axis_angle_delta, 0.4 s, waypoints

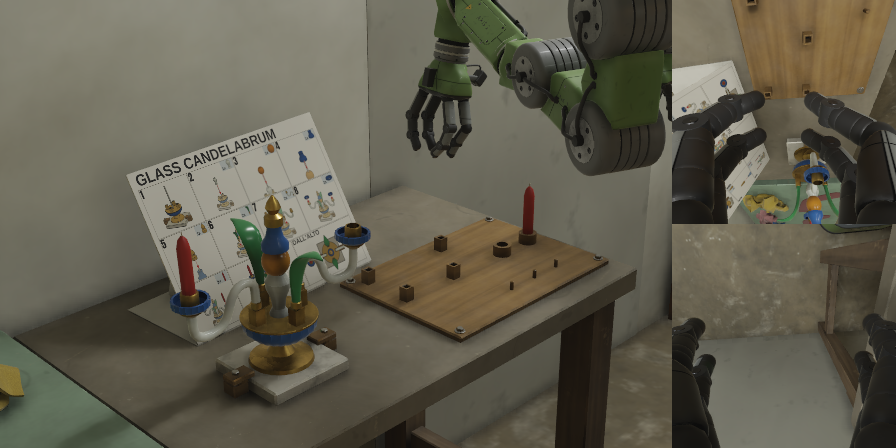R 389 -425 975, 0 0 -100, 6 100 0, 126, tips 18 -74 147, 18 74 147, -18 74 147, -18 -74 147. L 526 69 1032, 2 23 -97, -99 12 0, 32, tips 19 24 147, 18 -24 147, -18 -24 147, -18 24 147. Base. Camera -709 1431 1692, 68 -62 -40, -68 -73 -3

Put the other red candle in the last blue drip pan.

right position: 0.0 0.0 0.0; rotation: 0.97 -0.25 0.01 0.1; index: 0.0 0.0 0.0; middle: 0.0 0.0 0.0; ring: 0.0 0.0 0.0
left position: -2.7 -14.8 -4.8; rotation: -0.03 -0.04 -1.00 4.4; gripper: 3.2; thumb: 0.0 0.0 0.0; index: 0.0 0.0 0.0; middle: 0.0 0.0 0.0; ring: 0.0 -0.1 0.0
base: 0.0 0.0 0.0
